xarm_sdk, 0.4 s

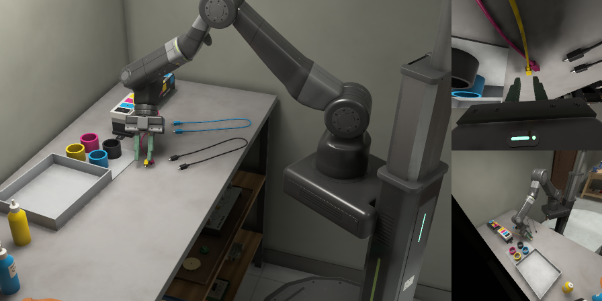R 498 375 874, -43 43 -79, -71 -71 0, 26. Base. Camera -735 1158 1810, 63 -57 -53, -67 -75 1
arm.set_servo_cartesian([498.4, 374.7, 873.9, -179.7, 37.6, -44.8])
arm.set_gripper_position(200)
base.move(0.0, 0.0, 0.0)

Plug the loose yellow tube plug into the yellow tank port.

arm.set_servo_cartesian([496.5, 378.2, 859.7, -179.8, 37.7, -45.0])
arm.set_gripper_position(115)
